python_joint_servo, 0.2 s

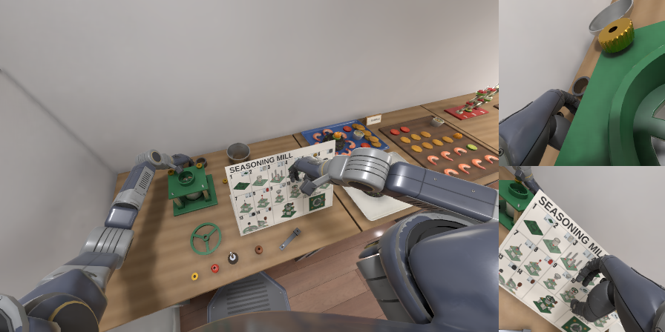R joints 85 87 -95 137 59 -60 45, 363 -221 232, 0 -1 -100, 97 25 0, 32, tips 15 23 124, 24 70 125, 6 70 125, -10 40 66, -21 39 60. L joints 27 46 -46 46 53 -52 -38, 646 212 15, 0 0 -100, -83 55 0, 37, tips 15 -21 124, 24 -73 125, 6 -73 125, -10 -40 66, -22 -39 59. Torso joints 697. Base. Camera 108 -13 691, 61 -10 -79, -17 -99 0
right.servo_j([1.488, 1.527, -1.659, 2.393, 1.033, -1.053, 0.780])
right.gripper.move(0.032)
right.move_thumb(0.015, 0.023, 0.124)
right.move_index(0.024, 0.070, 0.125)
right.move_middle(0.006, 0.070, 0.125)
right.move_ring(-0.010, 0.040, 0.066)
right.move_little(-0.021, 0.039, 0.060)
left.servo_j([0.475, 0.811, -0.799, 0.806, 0.927, -0.912, -0.662])
left.gripper.move(0.037)
left.move_thumb(0.015, -0.021, 0.124)
left.move_index(0.024, -0.073, 0.125)
left.move_middle(0.006, -0.073, 0.125)
left.move_ring(-0.010, -0.040, 0.066)
left.move_little(-0.022, -0.039, 0.059)
torso.move(0.697)
base.move(0.000, 0.000, 0.000)

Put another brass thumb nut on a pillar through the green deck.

right.gripper.move(0.031)
right.move_index(0.024, 0.069, 0.125)
left.gripper.move(0.027)
left.move_thumb(0.015, -0.026, 0.124)
left.move_index(0.024, -0.068, 0.125)
left.move_middle(0.006, -0.069, 0.125)
left.move_little(-0.022, -0.040, 0.059)
